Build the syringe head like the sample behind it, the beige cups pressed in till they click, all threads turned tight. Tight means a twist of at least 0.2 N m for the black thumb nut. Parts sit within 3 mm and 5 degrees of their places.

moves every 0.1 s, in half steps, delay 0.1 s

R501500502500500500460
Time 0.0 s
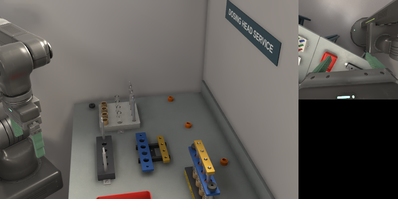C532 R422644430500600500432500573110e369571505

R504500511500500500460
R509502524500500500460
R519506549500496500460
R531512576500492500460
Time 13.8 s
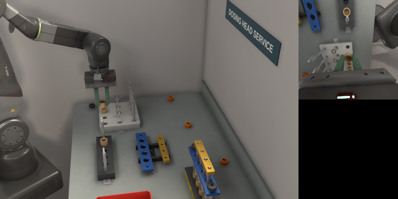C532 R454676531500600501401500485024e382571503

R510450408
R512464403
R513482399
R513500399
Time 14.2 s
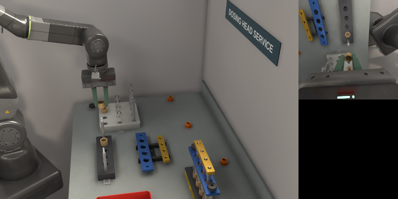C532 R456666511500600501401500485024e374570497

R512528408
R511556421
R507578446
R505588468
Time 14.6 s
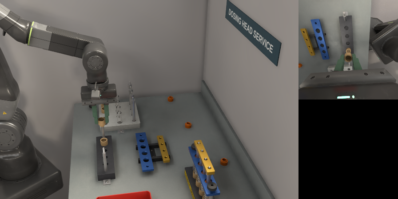C532 R459673493500600501401500485024e377570499

R501582485
R500566494
R500544500
R499526503
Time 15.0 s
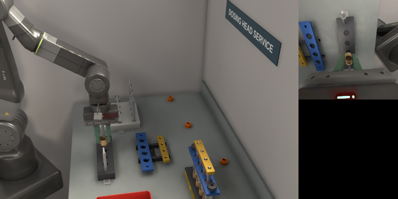C532 R459689490499600500401499485024e388571500

R498512501
hold
hold
hold
hold
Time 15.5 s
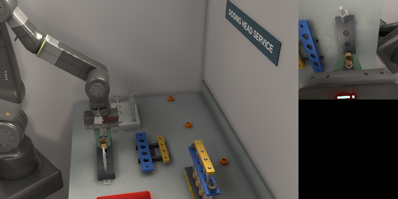C532 R459692490500600500401500485024e391571500

hold
R499498503
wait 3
R498504501
R498510501
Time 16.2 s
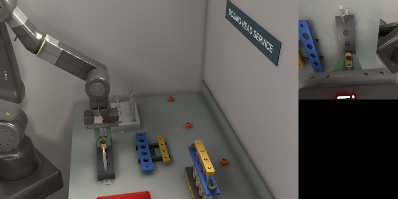C532 R459692490500600500401500485024e391571500

R498512501502500499500
R500514500
R500518500
R498522501
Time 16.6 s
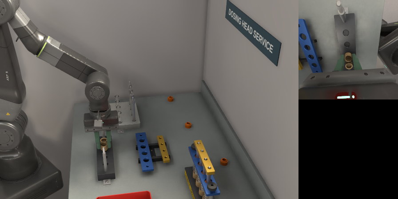C532 R459694490500600501401500485024e393572500

R499524503
R499518503
R499520503
hold
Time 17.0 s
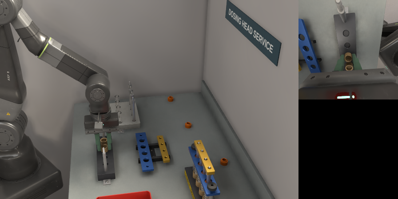C532 R459696490500600500401500484024e395572500

hold
R497510503
R497502503500500500514
R497500503
hold
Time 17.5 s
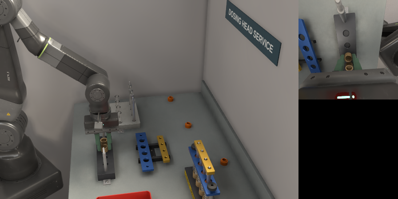C532 R459696490501600500401501485024e394572500

hold
R498496501
R500486500
R500470500
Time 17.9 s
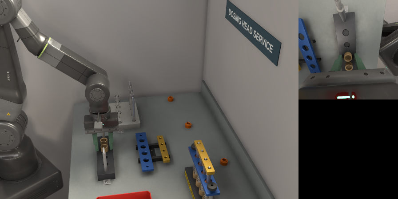C532 R459696490500600500401500484038e394572500

R500444504
R498420511
R494412530
R492416552
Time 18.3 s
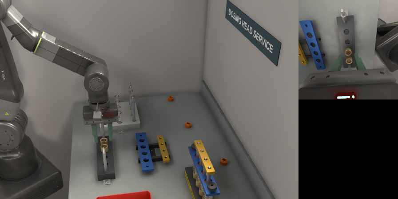C532 R459685491501600500401501484038e385571499

R488436575
R487458590
R487482601
R487500606501500502500
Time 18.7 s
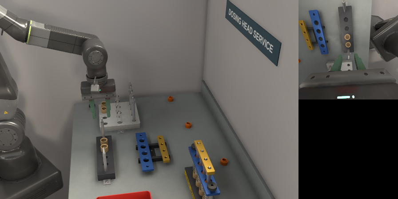C532 R457671506501600500401501485038e375570498

R487516606
R486526604
R487536599
R488542597
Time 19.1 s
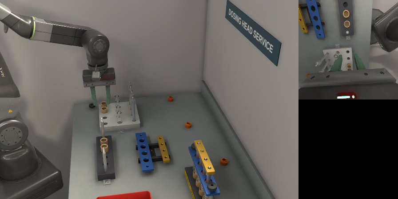C532 R454673528500600499401500484038e378570500

R487550590
R488554582
R492554563
R495550543
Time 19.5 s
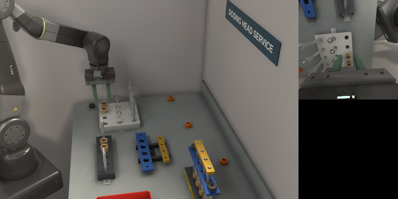C532 R452682547500600500401500484038e386571508

R495538521
R498524505
R500512500
hold
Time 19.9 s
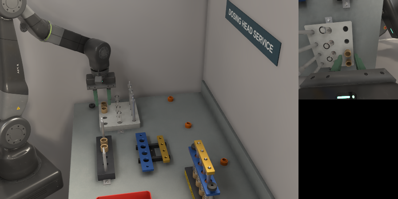C532 R451690553500600500401500484038e391573515

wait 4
R499500498
hold
R499498498
hold
hold
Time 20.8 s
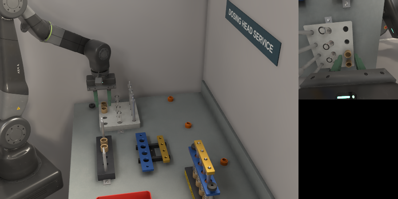C532 R451691553500600500401500485038e392573515

R499508498
R502514499
R502522499
R499524498
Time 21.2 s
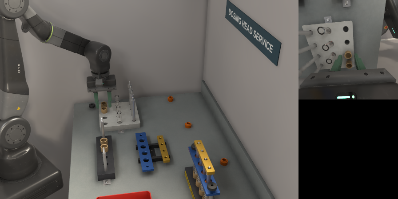C532 R452693553500600500401500485038e393573516

R497520499
R500512500
R500506500
hold
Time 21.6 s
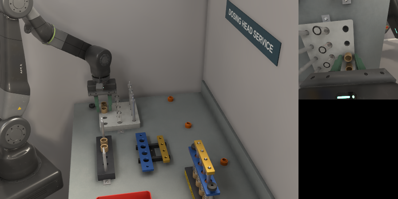C532 R452697553500600500401500485038e395574518

hold
R499498498500500500462
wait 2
R498500501
hold
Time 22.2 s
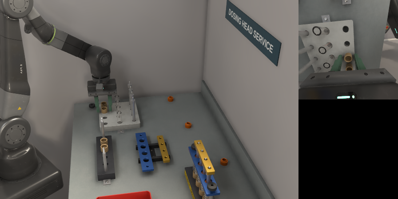C532 R452697552500600500401500485038e395574518

hold
hold
hold
R500486500
R501468497
